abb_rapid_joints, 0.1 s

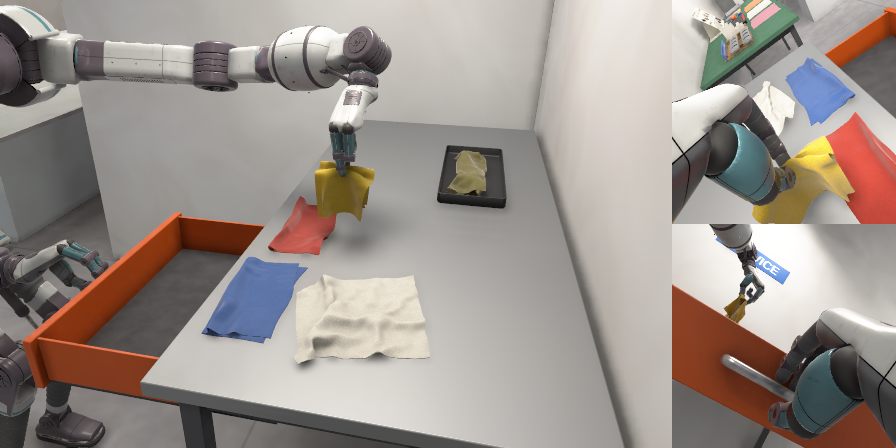R joints 60 49 -110 133 -80 -99 100, 415 -95 776, 85 4 -52, 52 2 85, 25, tips 21 36 153, 30 83 155, 6 80 154. L joints 114 20 -66 44 105 -86 -66, 936 103 1024, 0 -1 -100, -1 100 -1, 0, tips 22 -50 152, 24 -70 154, 9 -56 79. Torso joints 405. Base. Camera 1188 -982 1435, -22 87 -44, 97 24 0
T_ROB_R: MoveAbsJ [59.6,48.9,-109.9,133.4,-79.6,-99.1,99.8], vmax, fine, tool0;
T_ROB_R: g_MoveTo 25.4;
T_ROB_R: Set_thumb [21.1,35.7,153.4];
T_ROB_R: Set_index [29.7,82.6,154.6];
T_ROB_R: Set_middle [5.6,80.3,154.4];
T_ROB_L: MoveAbsJ [113.8,20.2,-66.2,44.4,104.6,-86.1,-66.2], vmax, fine, tool0;
T_ROB_L: g_MoveTo 0.0;
T_ROB_L: Set_thumb [22.4,-49.7,151.6];
T_ROB_L: Set_index [24.5,-70.3,153.7];
T_ROB_L: Set_middle [9.1,-56.2,78.7];
Set_torso [405.5];
Set_base [0.0,0.0,0.0];

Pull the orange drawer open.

T_ROB_R: MoveAbsJ [58.1,49.0,-109.6,133.3,-82.4,-99.3,99.4], vmax, fine, tool0;
T_ROB_R: g_MoveTo 28.5;
T_ROB_R: Set_thumb [21.2,34.1,153.3];
T_ROB_R: Set_index [29.9,84.5,154.5];
T_ROB_R: Set_middle [5.6,82.3,154.3];
T_ROB_L: MoveAbsJ [113.9,20.2,-66.2,44.5,104.6,-86.1,-66.1], vmax, fine, tool0;
T_ROB_L: Set_thumb [23.5,-67.7,144.6];
T_ROB_L: Set_index [27.6,-51.8,146.4];
T_ROB_L: Set_middle [9.1,-56.3,78.7];
Set_base [-0.1,0.0,0.0];
